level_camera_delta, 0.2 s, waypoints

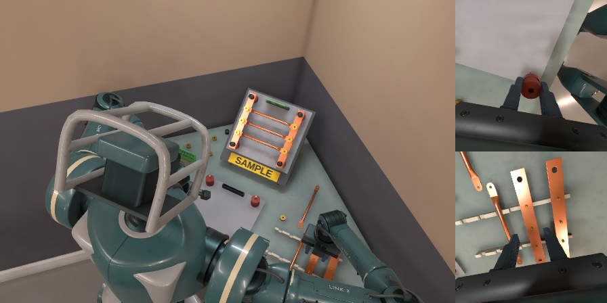R 297 1113 482, 0 100 1, 88 1 -47, 43. L -131 1105 620, 0 100 1, -38 1 -93, 30. Base. Camera 1178, 1 78 62, 100 -2 0

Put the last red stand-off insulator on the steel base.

R500504500 L500506500500500500471 B500500500
